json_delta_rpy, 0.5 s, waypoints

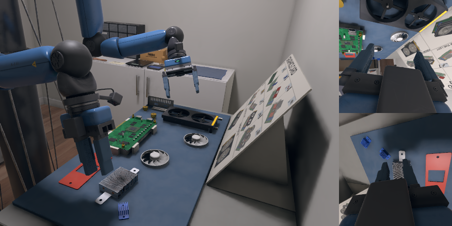R 467 -253 942, 33 -16 -93, -94 -2 -33, 33. L 496 186 985, 40 -51 -77, 91 32 26, 94. Base. Camera 738 -577 1253, -32 86 -41, 93 37 6

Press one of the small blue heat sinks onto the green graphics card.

{"right": {"position": {"x": 49.6, "y": -9.4, "z": -18.8}, "rotation": {"roll": -17.9, "pitch": 12.3, "yaw": 22.6}}, "left": {"position": {"x": -0.1, "y": 0.0, "z": 0.1}}, "base": {"forward": -0.1, "left": 0.0, "turn_left": 0.0}}
